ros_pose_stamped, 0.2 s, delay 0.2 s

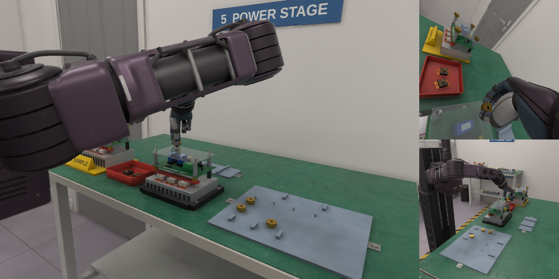R 517 39 125, 0 0 -100, 69 72 0, 13, tips 13 27 104, 19 52 105, 5 53 105, -8 33 50, -18 33 45. Base. Camera -59 -476 324, 80 55 -24, 57 -82 2
pose: {position: {x: 0.5167, y: 0.0390, z: 0.1250}, orientation: {x: 0.374, y: 0.927, z: -0.002, w: 0.001}}
gripper: {position: 0.0133}
thumb: {thumb_x: 0.0129, thumb_y: 0.0267, thumb_z: 0.1037}
index: {index_x: 0.0192, index_y: 0.0519, index_z: 0.1046}
middle: {middle_x: 0.0045, middle_y: 0.0534, middle_z: 0.1045}
ring: {ring_x: -0.0079, ring_y: 0.0333, ring_z: 0.0505}
little: {little_x: -0.0177, little_y: 0.0335, little_z: 0.0451}
base: {forward: 0.0000, left: 0.0000, turn_left: 0.000}

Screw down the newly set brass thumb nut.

pose: {position: {x: 0.5184, y: 0.0387, z: 0.1256}, orientation: {x: 0.737, y: 0.676, z: -0.003, w: -0.002}}
gripper: {position: 0.0005}
thumb: {thumb_x: 0.0148, thumb_y: 0.0443, thumb_z: 0.0978}
index: {index_x: 0.0181, index_y: 0.0427, index_z: 0.1017}
middle: {middle_x: 0.0045, middle_y: 0.0445, middle_z: 0.1007}
ring: {ring_x: -0.0079, ring_y: 0.0338, ring_z: 0.0484}
little: {little_x: -0.0175, little_y: 0.0334, little_z: 0.0440}
base: {forward: 0.0001, left: -0.0001, turn_left: -0.001}
